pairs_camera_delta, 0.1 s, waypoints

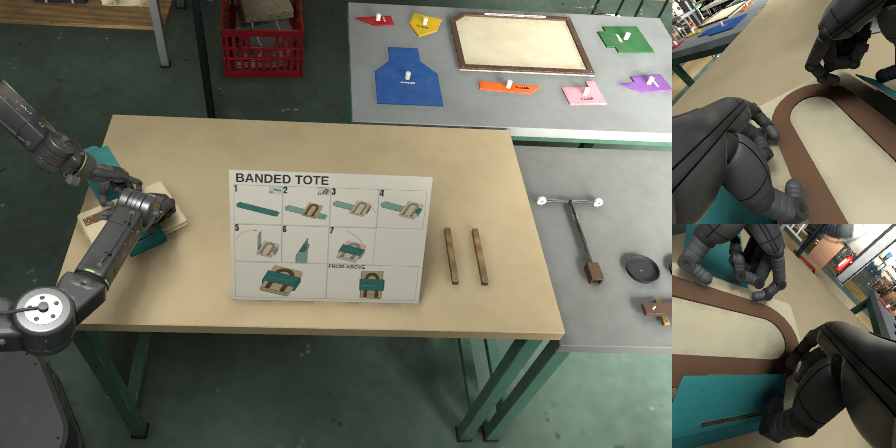R -422 -4 1394, -7 60 79, 6 -79 61, 21, tips 14 16 91, 14 62 92, 5 37 62, -8 34 56, -18 33 50. L -514 -53 1436, 14 81 57, -83 41 -38, 29, tips 12 -11 90, 13 -69 91, 5 -37 62, -8 -34 55, -18 -33 50. Base. Camera 1157, 6 -62 -79

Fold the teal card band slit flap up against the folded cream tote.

R: position x=-3 y=+2 z=-3 rotation rx=+3.8 ry=+3.3 rz=+8.5 grip=-1 thumb thumb_x=+1 thumb_y=+0 thumb_z=+0 index index_x=+0 index_y=+1 index_z=+0 middle middle_x=+0 middle_y=+0 middle_z=-1 ring ring_x=+0 ring_y=+0 ring_z=+0 little little_x=+0 little_y=+0 little_z=+0 | L: position x=-18 y=-29 z=+5 rotation rx=+0.2 ry=-0.3 rz=-0.7 grip=+1 thumb thumb_x=-1 thumb_y=+2 thumb_z=-1 index index_x=+0 index_y=+0 index_z=+1 middle middle_x=+0 middle_y=+0 middle_z=+0 ring ring_x=+0 ring_y=+0 ring_z=+0 little little_x=+0 little_y=+0 little_z=+0 | base forward=+0 left=+0 turn_left=+0.0
